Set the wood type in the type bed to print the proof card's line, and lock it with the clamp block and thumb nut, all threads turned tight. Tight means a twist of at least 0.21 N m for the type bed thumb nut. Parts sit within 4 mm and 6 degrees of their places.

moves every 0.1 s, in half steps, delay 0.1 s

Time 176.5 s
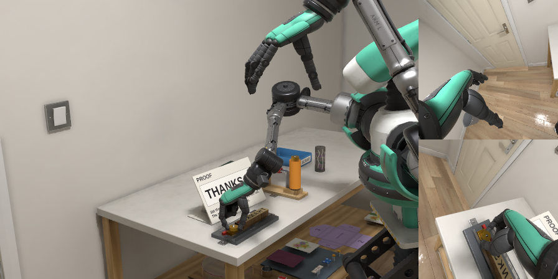C515 R511654586500600500400500508011t516528624i515564625m507544564r491541557l479541552e561575661 L533536478500600500600500497096t515512623i521394624m504394625r487393622l472396602e593557446

R500500500500528500500
R499500498500536500500
R499500498500538500500r500502499
R500498500500538500500
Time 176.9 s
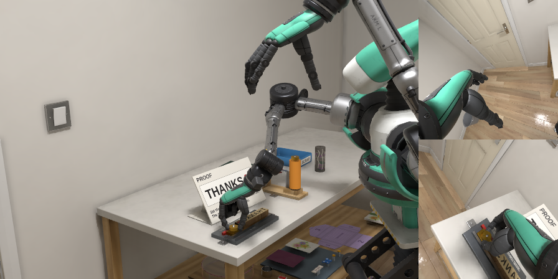C515 R511654586500600499403500523011t513528624i515564625m507545563r490541557l478541551e559576658 L533536478500600500600500497096t515512623i521394624m504394625r487393622l472396602e593557446

R500498500500538500500e482502468
R500500500500538500500
R501498502501538502500t511532487
R501498502503538500500
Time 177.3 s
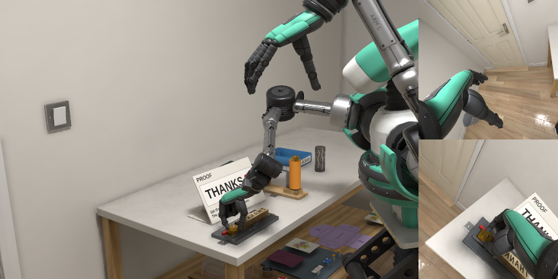C515 R511654585500600499413500550010t507529623i515563624m507545562r490543556l478541551e555577652 L532536478500600500600500497096t515512623i521394624m504394625r487393622l472396602e593557446

R501498502502538499500t514532487i505472488
R501498502500538500500
R501498502500538500500t516532487e489506472
R501498502500538500500
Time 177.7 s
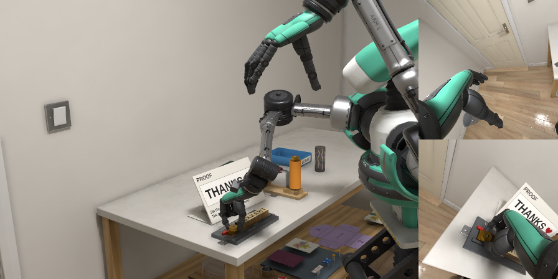C515 R511654586500600500427500568009t506529623i518563625m507545562r490543556l478541551e553579646 L532536478500600500600500497096t515512623i521394624m504394625r487393622l472396602e593557446

R500498500500536500500t519532487
R502498499500524500500
hold
Rt521532486
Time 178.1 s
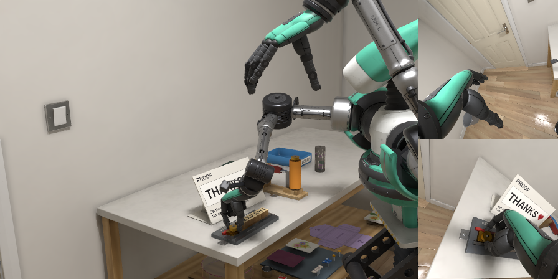C515 R511654586500600500444500583009t505530623i519563625m507545562r490543556l478541551e551581642 L532536478500600500600500497096t515512623i521394624m504394625r487393622l472396602e593557446

hold
Rt523533486
hold
Rt514525492i500476490
R500498500t505509498i499492498
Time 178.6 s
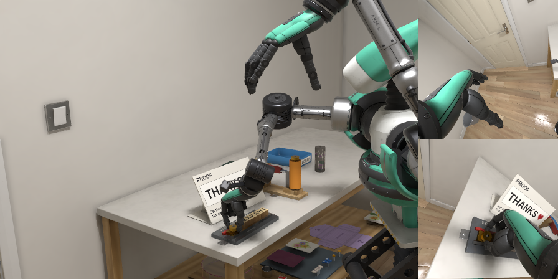C515 R511654586500600500444500583009t507530623i519563625m507545562r490543556l478541551e551581642 L533536478500600500600500497096t515512623i521394624m504394625r487393622l472396602e593557446

Rt499500500i501500500
Rt498500499i503500500
Rt499499499i502501499
Rt500498500i501501500
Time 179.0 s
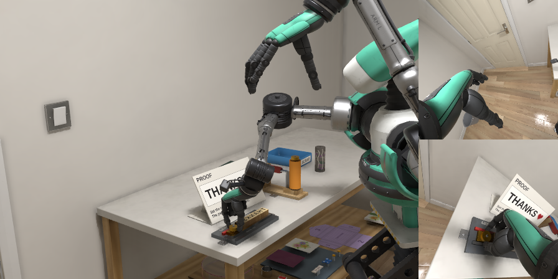C515 R511654586500600500444500583013t506528624i517566626m507545562r490543556l478541551e551581642 L533536478500600500600500497096t515512623i521394624m504394625r487393622l472396602e593557446

Rt502494500i501504500m500499502r500499501l500499501
Rt505494501i499506501m500499506r500499502l501498503
Rt507496501i498505500m500498507r500498506l500498505
Rt506499501i497501500m500499507r500499504
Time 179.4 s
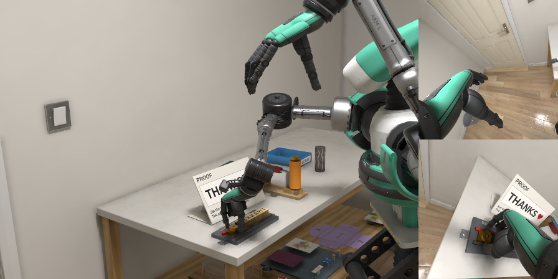C515 R511654586500600500444500583019t508523623i518570625m507544565r490542557l478540552e551581641 L533536478500600500600500497096t515512623i521394624m504394625r487393622l472396602e593557446

R501500502500496500500m499500506r500497504
R503500503500468500500t502501500r500498503l501500502
R503498503500436500500r500499503e518478545
R503496503500418500500l501500502
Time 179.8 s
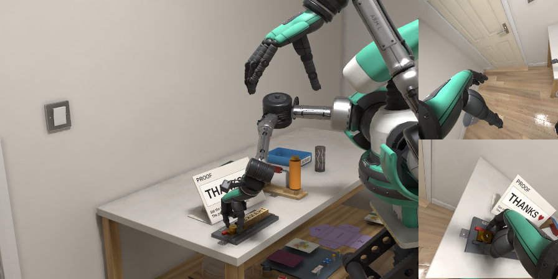C515 R511654586500600500439500579020t514522624i516571625m506543573r490539563l478539556e551580643 L532536478500600500600500497096t515512623i521394624m504394625r487393622l472396602e593557446

R504498502500420500500m500500501r500500502l500500502
R503500500500446500500t501500500r500501502
Rl500500502
hold
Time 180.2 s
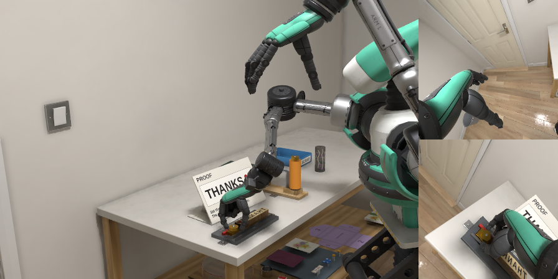C515 R512654586500600500408500540020t514522624i516571626m506543574r490539565l479539559e556577654 L533536478500600500600500497096t515512623i521394624m504394625r487393622l472396602e593557446

hold
hold
hold
Rt500502500i500497500
